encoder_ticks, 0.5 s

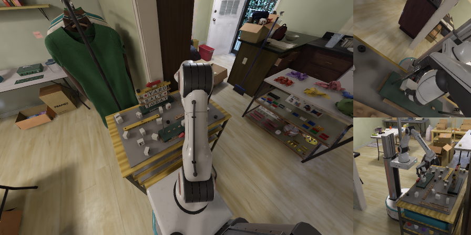R joints 28 33 90 -45 102 125, 481 -296 141, 12 1 -99, -99 0 -12, 22, tips 21 45 176, 33 88 178, 8 88 178, -14 61 79, -31 59 72. Torso joints 540. Base. Head -31 49. Camera 8 114 804, 56 -34 -75, -52 -85 0
2366,2418,3076,1539,3204,3469,22,21,45,176,33,88,178,8,88,178,-14,61,79,-31,59,72,540,0,0,2048,1691,2602

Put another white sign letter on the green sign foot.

2367,2436,3097,1570,3147,3504,7,24,70,168,31,73,173,8,76,173,-15,61,79,-30,59,72,540,0,0,2048,1691,2602
